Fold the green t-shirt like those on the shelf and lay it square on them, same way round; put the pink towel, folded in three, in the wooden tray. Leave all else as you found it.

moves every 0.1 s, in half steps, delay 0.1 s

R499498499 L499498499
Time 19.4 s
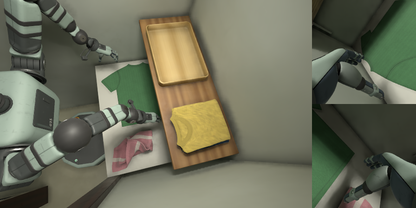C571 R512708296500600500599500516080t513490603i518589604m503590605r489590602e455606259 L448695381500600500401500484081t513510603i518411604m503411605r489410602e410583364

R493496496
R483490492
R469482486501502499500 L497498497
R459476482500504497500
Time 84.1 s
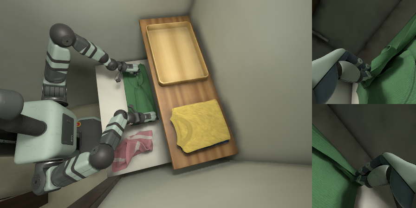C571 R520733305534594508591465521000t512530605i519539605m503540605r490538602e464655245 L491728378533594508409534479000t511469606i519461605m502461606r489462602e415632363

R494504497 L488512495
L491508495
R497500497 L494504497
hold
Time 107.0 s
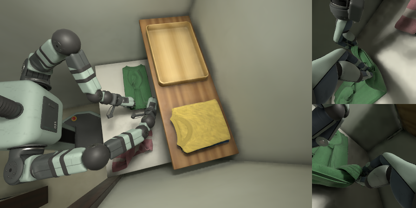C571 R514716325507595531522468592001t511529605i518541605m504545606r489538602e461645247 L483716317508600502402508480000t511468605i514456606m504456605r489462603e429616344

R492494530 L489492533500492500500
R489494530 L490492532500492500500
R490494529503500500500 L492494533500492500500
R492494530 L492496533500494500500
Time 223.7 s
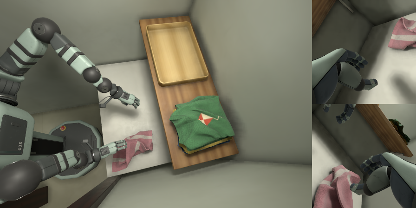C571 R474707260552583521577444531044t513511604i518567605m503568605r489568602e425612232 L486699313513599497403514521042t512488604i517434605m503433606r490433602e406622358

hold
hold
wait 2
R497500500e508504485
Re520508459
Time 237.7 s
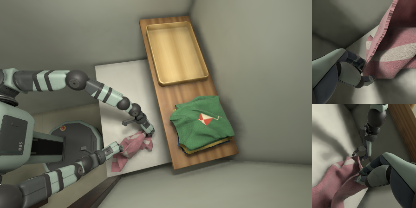C571 R472709256531595503573474563000t511530605i515542605m502540606r489538602e421604219 L510729282506600494426509567019t513478605i517446606m503447606r490444602e428653324

Lt500496500i500506500m500506500r500505500
Lt500495500i500506500m500506500r500505500
Lt500495500i500507500m500506500r500505500
Lt500495500i500507499m500506499r500505500
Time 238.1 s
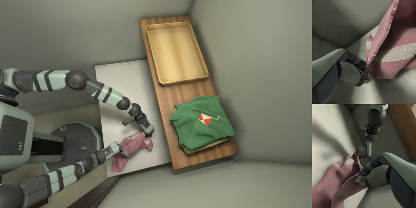C571 R472709256531595503573474563000t511530605i515542605m502540606r489538602e421604219 L510729282506600494426509567006t513472605i517454606m503455606r490451602e428653324

Lt500495500i500507498m500506499r500505500
Lt500494499m500505499r500505500
Lt500495499i500503499m500502499r500505500
Lt500490497i499507497m500503498r500506500
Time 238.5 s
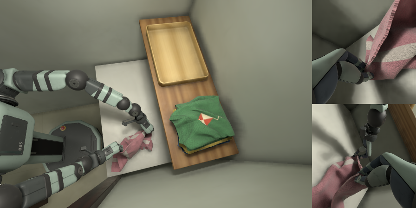C571 R472709256531595503573474563000t511530605i515542605m502540606r489538602e421604219 L510729282506600494426509567000t513471605i518457606m503459606r489457602e428653324

Lt501483494i499511496m501505497
Lt502478491i498514494m501507496
hold
hold
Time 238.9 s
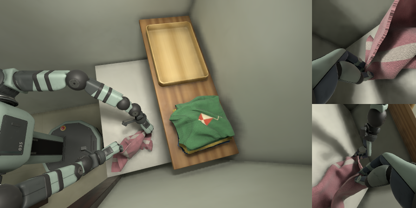C571 R472709256531595503573474563000t511530605i515542605m502540606r489538602e421604219 L510729281506600494426509567000t515470605i521458606m503460605r489462602e428653324

hold
Li493512495
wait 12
R497498500 L496488502
R494496500501498501500 L495478503
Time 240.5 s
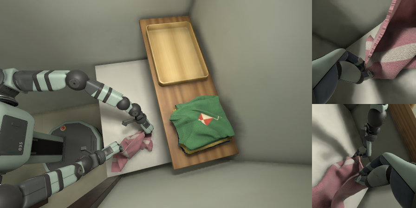C571 R472709256531595503573474563000t511530605i515542605m502540606r489538603e421604219 L510729282506600494426509567000t515470605i523459605m503461605r490462602e428653324

R493494502501496501500 L496466504499502499500
R493490502501496501500 L496456504
R492486503501494501500 L496446507
R488480505503492503500 L495440506499500499500
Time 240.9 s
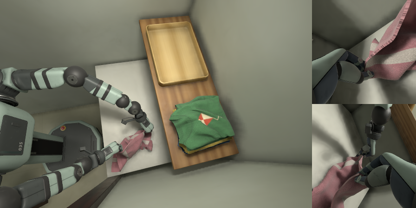C571 R471707257530595505572474565000t511530605i515542605m502540606r489538602e420602217 L510721282507600493427510567000t515470605i523459605m503461605r490462602e428646327

R486476504502492504500 L495436506e494470516
R486472504500492503500 L493434507500502497500
R486470504501492501500 L495436509
R485468505503492503500 L495436506499502499500
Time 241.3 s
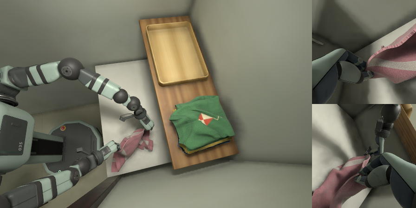C571 R469702258527596507568475569000t511530605i515542605m502540606r489538602e417598214 L509707284508599493427511568000t515470605i523459605m503461605r490462602e425637331

R485466505502492504500 L493436505
R485464505502490504500 L493436507497502497500
R482458505504488504500 L491436508496504496500
R482452505507484504500 L488436505494506495500
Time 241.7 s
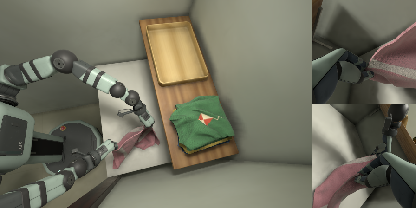C571 R466695259524596511564476573000t512530605i515542605m502540606r489538602e411594209 L508694285510599491429513569000t515470605i523459605m503461605r490462602e422629334

R480446504509482505500 L483436504494508495500
R482442502506484505500 L482440502494508495500
R482440502506484505500 L482442502494506495500
R480440504506486505500 L480446504494506495500
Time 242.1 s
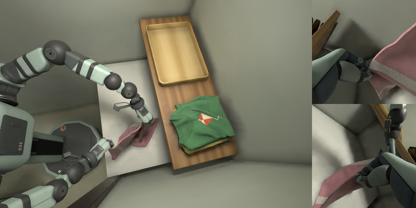C571 R462683260519596518555474579000t512530605i515542605m502540606r489538602e404590201 L505681286513598486433519572000t515469605i523459605m503461605r490462602e418623339

R483448504504488504500 L483454504496506496500
R486454504503490503500 L485464502497504497500
R490466502503492503500 L489474501497504497500
R492476500503494503500 L492480500
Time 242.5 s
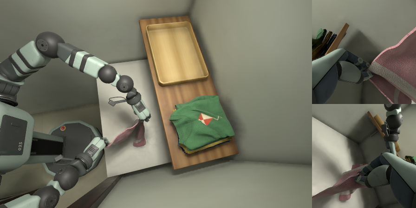C571 R459672261514596523548473583000t512530605i515542605m502540606r489538602e398587197 L502672287515597482436523573000t515469605i523459605m503461605r490462602e415619342

R494488500 L494488500
hold
R497498500
hold
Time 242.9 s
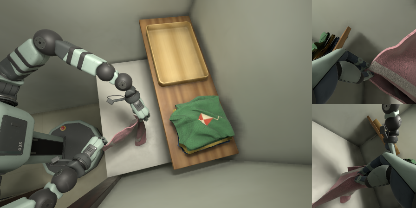C571 R458670261513596524547473584000t512530605i515542605m502540606r489538602e397587196 L502670287515597482437524574000t515469605i523459605m503461605r490462602e414619342

hold
R497496500 L497496500
R499488499e506492500 L497488500e504496501
R499476499e506478500 L497476500e504484501
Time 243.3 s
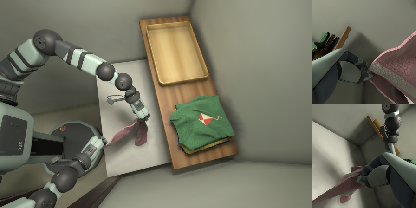C571 R458670261513596524547473584000t512530605i515542605m502540606r489538602e397587196 L502670287515597482437524574000t515469605i523459605m503461605r490462602e414619342

R497466500e507466501 L497466500e503470500
R497456500e504460501 L497456500e503462497
R497446500e497456500 L497446500e501456496
R497446500e497458500 L497446500e501458496
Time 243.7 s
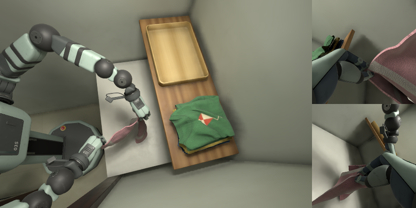C571 R458661261513596524547473584000t512530605i515542605m502540606r489538602e396577196 L502661287515597482437524574000t515469605i523459605m503461605r490462602e414609342

R499454499e503460500 L497454497e503462497
R499460499e507462501 L499458499e503462497
R499460499e506460503 L497458500e503462497
R497462500e506462503 L497460500e503462500
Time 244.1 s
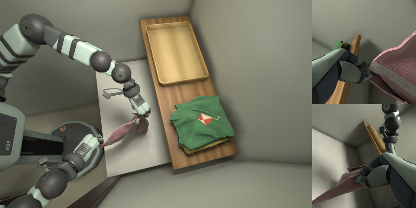C571 R458651261513596524547472584000t512530605i515542605m502540606r489538602e396568196 L502651287515597482437524574000t515469605i523459605m503461605r490462602e414600342

R497460500e506462500 L497460500e504464498
R497458500e506462500 L497458500e503462497
R497458500e504460501 L497456500e503462497
R497456500e504460501 L496456499e503462497
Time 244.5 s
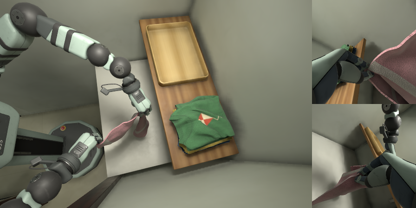C571 R458642261513596524547473584000t512530605i515542605m502540606r489538602e396559196 L502642287515597482437524574000t515469605i523459605m503461605r490462602e414591342

R497458500e504460501 L497458500e503462497
R497460500e506462503 L497460500e504464498
R497460500e506462503 L499460499e504464498
R499462499e507462501 L497460500e504464498
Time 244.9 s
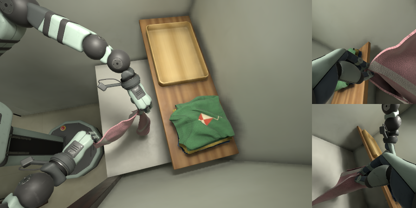C571 R458633261513596524547473584000t512530605i515542605m502540606r489538602e396550196 L502633287515597482437524574000t515469605i523459605m503461605r490462602e414582342

R497470497e513464501 L497468500e504466498
R496480499e511476502 L496480499e506478500
hold
L497498500
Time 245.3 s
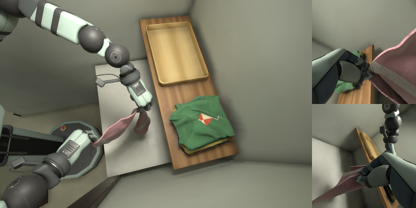C571 R458628261513596524547472584000t512530605i515542605m502540606r489538602e398545196 L501628287515597482437524574000t515469605i523459605m503461605r490462602e414577343

hold
hold
hold
hold
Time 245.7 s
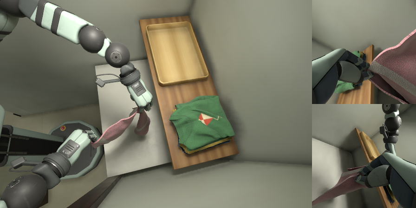C571 R458628261513596524547473584000t512530605i515542605m502540606r489538602e397545196 L502628287515597482437524574000t515469605i523459605m503461605r490462602e414577343

hold
hold
hold
hold
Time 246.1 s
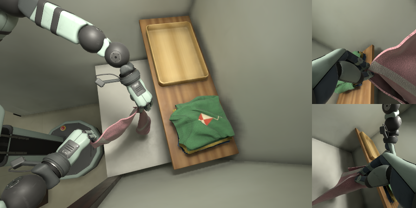C571 R458628261513596524547473584000t512530605i515542605m502540606r489538602e397545196 L502628287515597482437524574000t515469605i523459605m503461605r490462602e414577343

hold
hold
hold
hold
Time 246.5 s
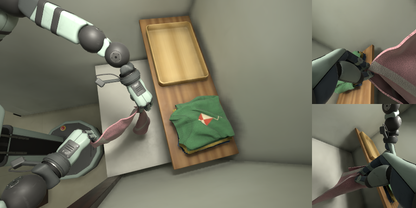C571 R458628261513596524547473584000t512530605i515542605m502540606r489538602e397545196 L502628287515597482437524574000t515469605i523459605m503461605r490462602e414577343

hold
hold
hold
hold
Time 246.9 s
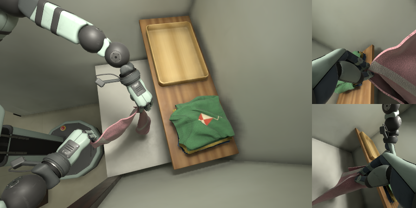C571 R458628261513596524547473584000t512530605i515542605m502540606r489538602e397545196 L502628287515597482437524574000t515469605i523459605m503461605r490462602e414577343

hold
hold
hold
hold
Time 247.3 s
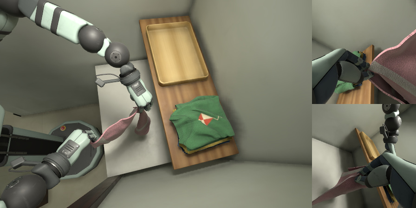C571 R458628261513596524547473584000t512530605i515542605m502540606r489538602e397545196 L502628287515597482437524574000t515469605i523459605m503461605r490462602e414577343

hold
hold
hold
hold
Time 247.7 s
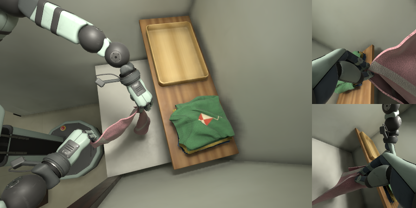C571 R458628261513596524547473584000t512530605i515542605m502540606r489538602e397545196 L502628287515597482437524574000t515469605i523459605m503461605r490462602e414577343

hold
hold
hold
hold
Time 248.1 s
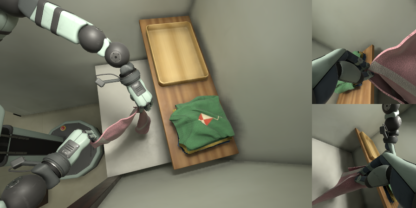C571 R458628261513596524547473584000t512530605i515542605m502540606r489538602e397545196 L502628287515597482437524574000t515469605i523459605m503461605r490462602e414577343

hold
hold
hold
hold
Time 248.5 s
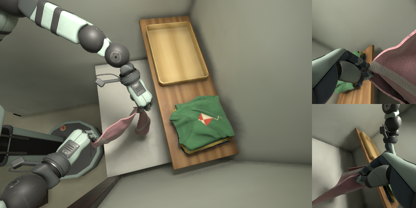C571 R458628261513596524547473584000t512530605i515542605m502540606r489538602e397545196 L502628287515597482437524574000t515469605i523459605m503461605r490462602e414577343

hold
hold
hold
hold
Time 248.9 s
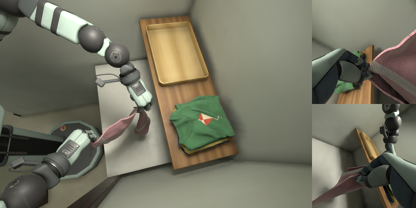C571 R458628261513596524547473584000t512530605i515542605m502540606r489538602e397545196 L502628287515597482437524574000t515469605i523459605m503461605r490462602e414577343

hold
hold
hold
hold
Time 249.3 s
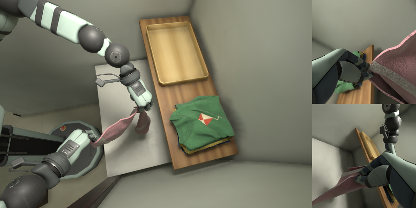C571 R458628261513596524547473584000t512530605i515542605m502540606r489538602e397545196 L502628287515597482437524574000t515469605i523459605m503461605r490462602e414577343

hold
R499502499 L497502500
R499512499e506514500 L497510500e503516497
R497524500e504528501 L497524500e503530497
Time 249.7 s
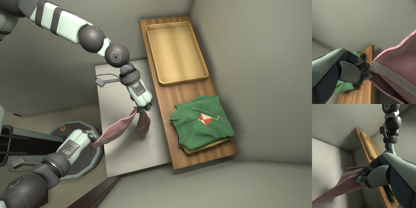C571 R458628261513596524547473584000t512530605i515542605m502540606r489538602e398546196 L502628287515597482437524574000t515469605i523459605m503461605r490462602e414578343

R497536500e504540501 L497536500e503540497
R497546500e509544502 L497546500e504546498
R497550500e511546502 L499548499e504548498
R497544500e507544501 L499542499e504546498
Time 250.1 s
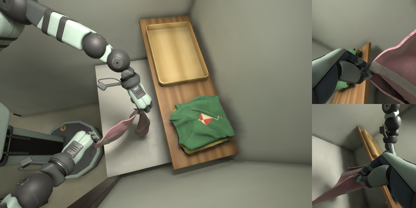C571 R458636261513596524547473584000t512530605i515542605m502540606r489538602e398552196 L502636287515597482437524574000t515469605i523459605m503461605r490462602e414585343

R497538500e504542501 L496538499e501542499
R497536500e504542501 L494538500e501542499
R497538500e504542501 L497536500e503542497
R499540499e504542501 L497538500e503544497
